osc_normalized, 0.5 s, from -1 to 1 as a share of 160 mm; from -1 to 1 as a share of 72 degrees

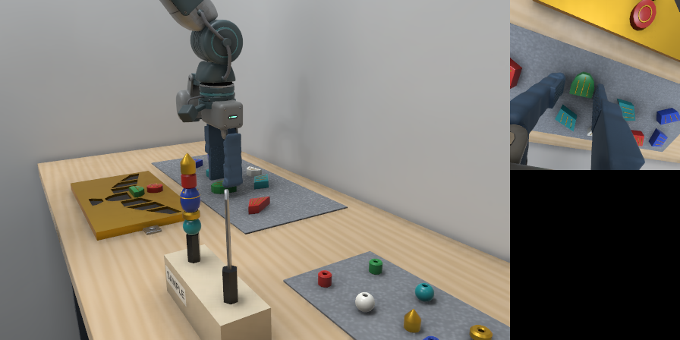R 612 -132 29, 2 6 -100, 26 96 7, 49. Base. Camera 84 -739 269, 69 67 -28, 69 -73 -2

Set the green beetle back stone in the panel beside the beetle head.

[-0.001, 0.001, -0.063, 0.000, 0.000, 0.000, -0.08, 0.000, 0.000, 0.000]
